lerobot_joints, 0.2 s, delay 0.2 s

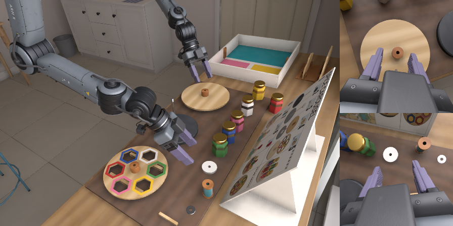R joints -29 5 -6 107 -15 -44 -2, 350 -164 865, 52 23 -83, 40 -92 0, 64. L joints -56 24 -6 116 -9 -20 5, 184 227 866, 54 -27 -80, -44 -90 0, 54. Torso joints 611. Base. Camera 631 -571 1402, -50 61 -62, 82 57 -10
{"right_j1.pos": -29.0, "right_j2.pos": 4.9, "right_j3.pos": -5.7, "right_j4.pos": 107.3, "right_j5.pos": -14.6, "right_j6.pos": -43.7, "right_j7.pos": -2.2, "right_grip.pos": 68, "left_j1.pos": -55.6, "left_j2.pos": 23.6, "left_j3.pos": -6.2, "left_j4.pos": 116.0, "left_j5.pos": -8.5, "left_j6.pos": -19.6, "left_j7.pos": 5.3, "left_grip.pos": 57, "t1.pos": 611.0, "forward.pos": 0.0, "left.pos": 0.0, "turn_left.pos": 0.0}

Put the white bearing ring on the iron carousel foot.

{"right_j1.pos": -25.9, "right_j2.pos": 2.5, "right_j3.pos": -9.7, "right_j4.pos": 97.7, "right_j5.pos": -7.6, "right_j6.pos": -32.7, "right_j7.pos": -7.2, "right_grip.pos": 68, "left_j1.pos": -56.5, "left_j2.pos": 20.1, "left_j3.pos": -7.7, "left_j4.pos": 112.6, "left_j5.pos": -4.4, "left_j6.pos": -13.9, "left_j7.pos": 2.6, "left_grip.pos": 57, "t1.pos": 611.0, "forward.pos": 0.0, "left.pos": 0.0, "turn_left.pos": 0.0}
